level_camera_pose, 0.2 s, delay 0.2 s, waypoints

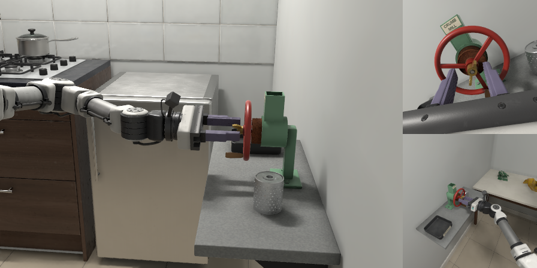R 77 304 913, 100 0 -9, -9 29 -95, 44. Base. Camera 421, 0 33 94, 100 -1 0
R519576478600500491491529405044 B500500500

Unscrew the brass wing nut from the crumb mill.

R519568483600500491491538408044
